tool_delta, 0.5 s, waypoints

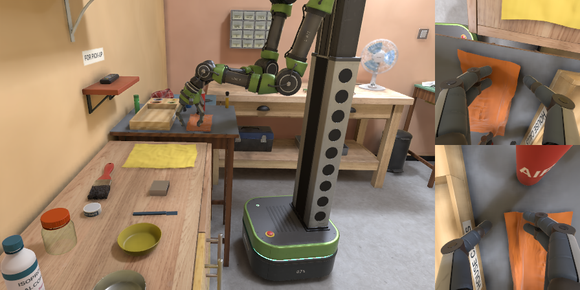R -126 404 1458, -10 96 27, 99 10 -1, 52, tips 0 -35 146, 12 33 147, -12 34 147. L -112 407 1251, 3 100 0, -100 3 -6, 52, tips 0 35 145, 12 -34 147, -12 -34 147. Base. Camera 1280, 1 38 93, 100 -2 0

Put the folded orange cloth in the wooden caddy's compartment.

R501520499485500496501t500500500i500500500m500500500 L500500500500500500501t500500501i500500500m500500500 B500500500
